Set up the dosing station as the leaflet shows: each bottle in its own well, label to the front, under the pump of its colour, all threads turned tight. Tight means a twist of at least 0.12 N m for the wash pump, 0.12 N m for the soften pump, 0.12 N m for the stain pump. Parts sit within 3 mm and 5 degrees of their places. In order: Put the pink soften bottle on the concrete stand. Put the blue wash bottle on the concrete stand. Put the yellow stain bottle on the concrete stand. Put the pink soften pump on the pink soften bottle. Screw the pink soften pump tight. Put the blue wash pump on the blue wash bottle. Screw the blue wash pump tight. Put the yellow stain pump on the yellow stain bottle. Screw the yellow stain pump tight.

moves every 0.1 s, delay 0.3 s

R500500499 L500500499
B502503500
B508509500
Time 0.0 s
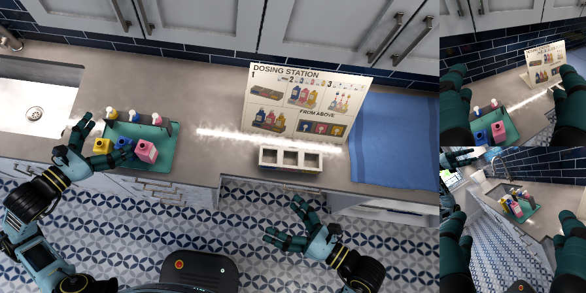C571 R543702272425524561565539565112t519434631i519566631m481566631r481434631e579755201 L435677320560524576578499438112t519566631i519434631m481434631r481566631e363729263

B516518500
R496499502 B524527500
L494502505 B531535500
B536542501
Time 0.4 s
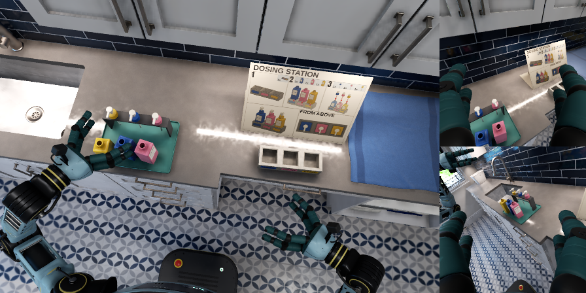C571 R542702273425524561565539565112t519434631i519566631m481566631r481434631e577755203 L434677321560524576578500438112t519566631i519434631m481434631r481566631e362729264

B540547501
B542549500
B543549500
B542549500
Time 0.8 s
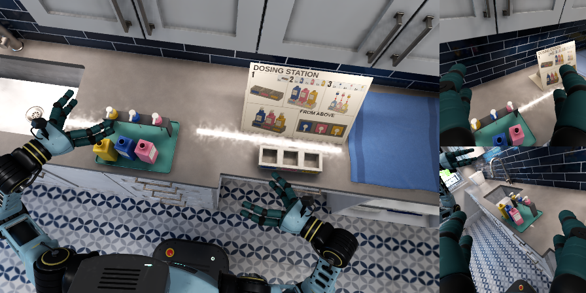C571 R525702293425524561565539565112t519434631i519566631m481566631r481434631e561755222 L417677341560524576578499438112t519566631i519434631m481434631r481566631e345729283

B540546500
B536542500
B531536501
B524528501
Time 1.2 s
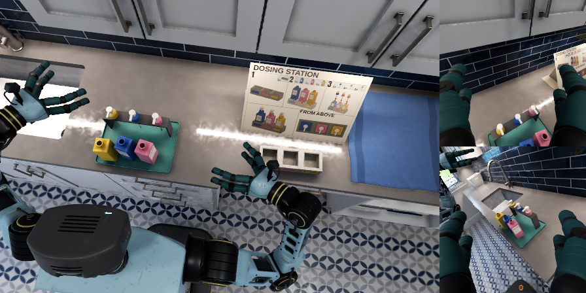C571 R507702314425524561565540565112t519434631i519566631m481566631r481434631e543755243 L399678362560524576578499438112t519566631i519434631m481434631r481566631e327729304

B517519500
B509510500
hold
hold
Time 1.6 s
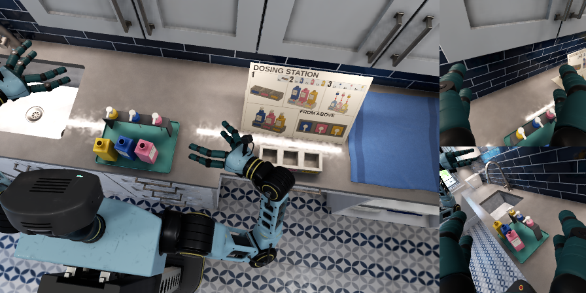C571 R495702327425524561565539565112t519434631i519566631m481566631r481434631e532755256 L387678375560524576578499438112t519566631i519434631m481434631r481566631e316728317

hold
hold
R498500502
hold
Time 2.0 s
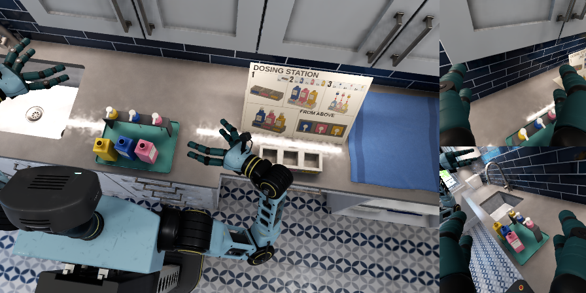C571 R496702326424524561565539565112t519434631i519566631m481566631r481434631e531755256 L387677374560524576578500438112t519566631i519434631m481434631r481566631e316728317

hold
hold
hold
hold
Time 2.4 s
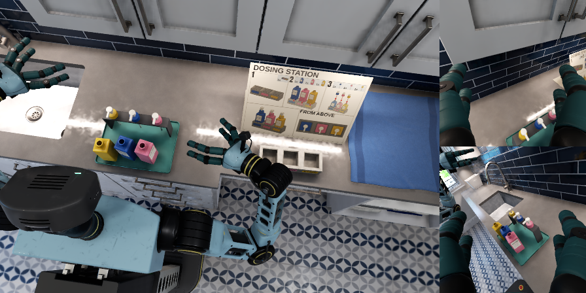C571 R495702327424524561565539565112t519434631i519566631m481566631r481434631e531755257 L387678375560524576579499438112t519566631i519434631m481434631r481566631e316729317

hold
L499499499
R500495499e500495500 L500495499e500496500
R500488498e500488500 L500488498e500489500
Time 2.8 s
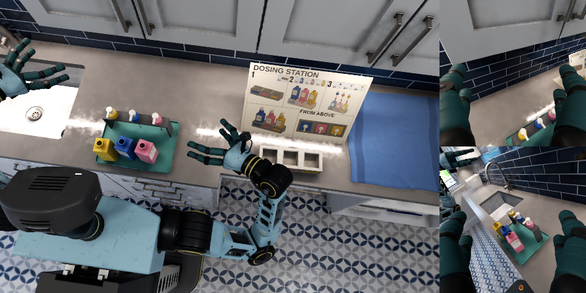C571 R495702327424524561565539565112t519434631i519566631m481566631r481434631e531755256 L387677374560524576579499438112t519566631i519434631m481434631r481566631e316729317

R500479498e500480500 L500480498e500480500
R500473498e502474501 L500473498e500473501
R499468499e505470503 L500468499e499468502
R499470499e504471502 L500470499e499470502
